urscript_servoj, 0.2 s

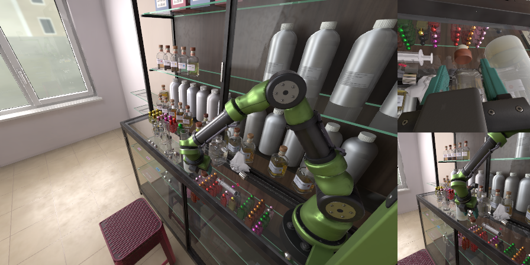R joints -18 31 8 106 -61 64 -72, 413 70 68, 17 -47 -87, 94 34 0, 54. Camera 46 439 570, 62 -58 -52, -68 -73 0
servoj([-0.3178, 0.5482, 0.1397, 1.8546, -1.0576, 1.1174, -1.2619])
rq_move(109)

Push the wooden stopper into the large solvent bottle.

servoj([-0.3090, 0.5806, 0.1293, 1.8656, -1.0701, 1.0690, -1.2232])
